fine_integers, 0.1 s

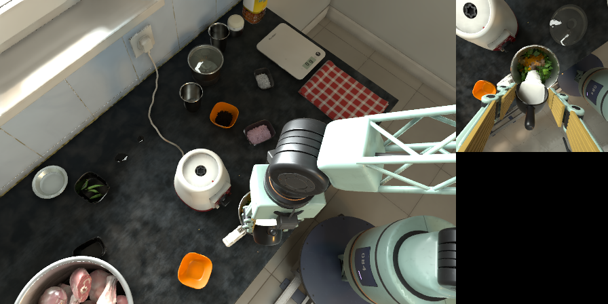R 524 -102 211, 0 13 -99, -100 -1 0, 72. Base. Camera 654 7 966, -5 -36 -93, -100 3 4
52382,-10199,21104,-21634,21415,1384,7214,0,0,0

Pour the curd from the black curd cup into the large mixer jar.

52428,-10919,20603,-20738,20536,3046,6456,-3,4,-1
